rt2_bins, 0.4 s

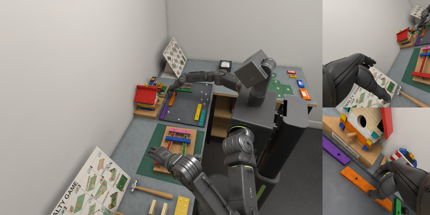R 662 -405 840, -1 0 -100, 98 18 -1, 37, tips 12 14 105, 20 64 105, 5 65 105, -8 34 56, -18 33 50. L 331 401 1181, 32 -13 -94, -86 37 -34, 81, tips 13 10 103, 18 -89 104, 3 -90 105, -11 -90 102, -24 -88 86. Base. Camera 90 776 1845, 38 -65 -66, -89 -45 -7

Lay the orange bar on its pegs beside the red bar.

0 128 128 126 128 128 128 136 128 128 128 128 128 128 128 128 128 128 128 128 128 128 128 128 128 128 128 128 128 0 128 128 128 128 128 128 128 128 128 128 128 128 128 128 128 128 128 128
